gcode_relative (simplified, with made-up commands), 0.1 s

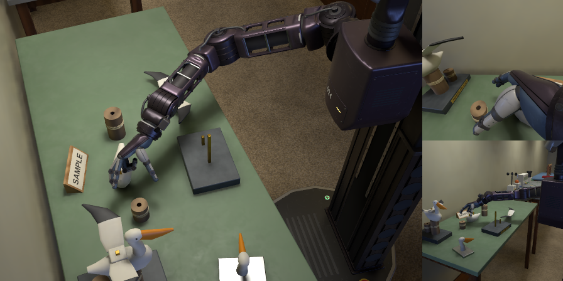R 637 54 900, 1 72 -69, 100 0 0, 81, tips 13 -11 103, 20 89 104, 5 90 105, -9 33 56, -18 32 50. Base. Camera 596 768 1875, -13 -63 -76, -98 20 0

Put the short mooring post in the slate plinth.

G91 G1 X0.0 Y2.0 Z-3.4
M100 (thumb) 0.2 6.2 0.4
M100 (index) -0.1 -4.5 0.5
M100 (middle) 0.4 -6.5 0.0
